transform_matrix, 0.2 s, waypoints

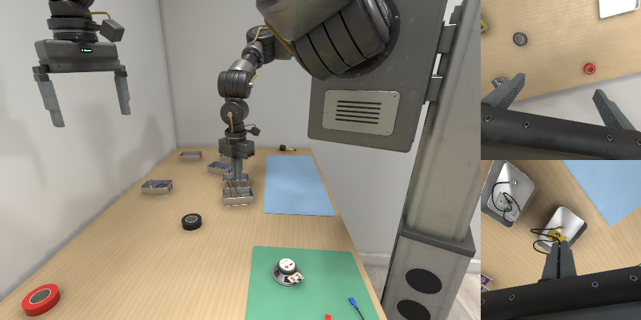R 404 51 93, 0 0 -100, -100 2 0, 2. L 448 427 354, 0 0 -100, 0 100 0, 110. Base. Camera -38 641 433, 55 -75 -36, -81 -58 -3
right matrix: -0.020 -1.000 -0.003 0.404 -1.000 0.020 0.001 0.051 -0.001 0.003 -1.000 0.093; gripper: 0.002
left matrix: -1.000 0.000 0.000 0.448 0.000 1.000 0.001 0.427 0.000 0.001 -1.000 0.354; gripper: 0.110
base: 0.000 0.000 0.000

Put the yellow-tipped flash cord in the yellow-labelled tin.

right matrix: 0.777 -0.630 -0.004 0.403 -0.630 -0.777 -0.004 0.051 -0.001 0.005 -1.000 0.077; gripper: 0.005
left matrix: -1.000 0.000 0.000 0.448 0.000 1.000 0.000 0.427 0.000 0.000 -1.000 0.354
base: 0.000 0.000 -0.001
